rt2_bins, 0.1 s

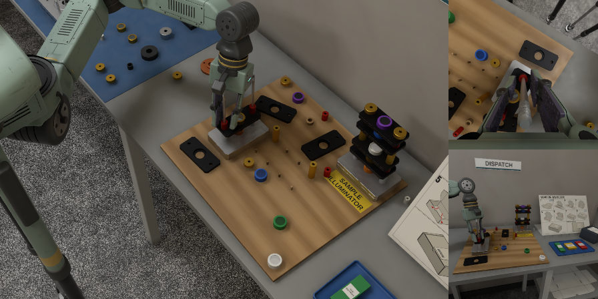R 583 -174 903, -24 -11 -97, -43 90 0, 27. Base. Camera 35 -824 1909, 38 46 -80, 76 -65 -1

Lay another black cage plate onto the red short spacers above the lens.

0 128 128 138 128 128 128 197 128 128 128
